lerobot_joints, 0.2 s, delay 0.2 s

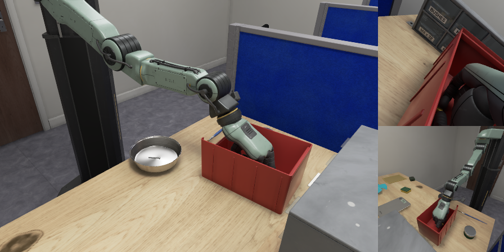R joints -51 59 33 -1 -55 2, 588 660 8, 0 0 -100, 65 76 0, 0, tips 23 43 129, 25 69 131, 8 53 80, -14 50 72. Torso joints 630. Camera 1181 475 517, -86 2 -51, 2 100 0
{"j1.pos": -51.3, "j2.pos": 58.5, "j3.pos": 33.2, "j4.pos": -1.1, "j5.pos": -54.6, "j6.pos": 1.8, "grip.pos": 0, "thumb_x.pos": 22.6, "thumb_y.pos": 42.7, "thumb_z.pos": 128.6, "index_x.pos": 25.0, "index_y.pos": 68.8, "index_z.pos": 130.7, "middle_x.pos": 8.1, "middle_y.pos": 52.6, "middle_z.pos": 80.5, "ring_x.pos": -13.7, "ring_y.pos": 49.8, "ring_z.pos": 71.5, "t1.pos": 629.9}

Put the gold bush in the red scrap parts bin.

{"j1.pos": -51.4, "j2.pos": 58.2, "j3.pos": 34.9, "j4.pos": -1.1, "j5.pos": -56.0, "j6.pos": 1.8, "grip.pos": 4, "thumb_x.pos": 22.5, "thumb_y.pos": 38.2, "thumb_z.pos": 128.7, "index_x.pos": 23.9, "index_y.pos": 73.4, "index_z.pos": 130.8, "middle_x.pos": 8.1, "middle_y.pos": 52.6, "middle_z.pos": 83.5, "ring_x.pos": -13.7, "ring_y.pos": 48.8, "ring_z.pos": 74.5, "t1.pos": 629.9}
